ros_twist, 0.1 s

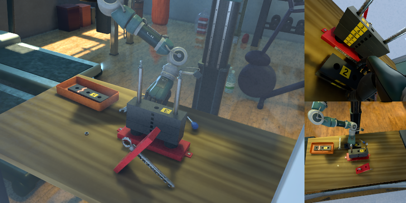R 353 -92 840, -1 -9 -100, 100 -8 -1, 67, tips 15 6 124, 21 87 126, 4 87 125, -12 88 121, -28 90 109. Base. Camera 1184 241 1395, -80 -35 -49, -44 90 7

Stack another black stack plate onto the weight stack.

twist: {linear: {x: 0.000, y: 0.000, z: 0.000}, angular: {x: 0.00, y: 0.00, z: 0.00}}
gripper: {position: 0.058}
thumb: {thumb_x: 0.000, thumb_y: 0.024, thumb_z: 0.000}
index: {index_x: 0.000, index_y: -0.019, index_z: 0.000}
middle: {middle_x: 0.000, middle_y: -0.024, middle_z: 0.000}
ring: {ring_x: 0.000, ring_y: -0.024, ring_z: 0.000}
little: {little_x: 0.000, little_y: -0.020, little_z: 0.000}
cmd_vel: {linear: {x: 0.000, y: 0.000}, angular: {z: 0.00}}
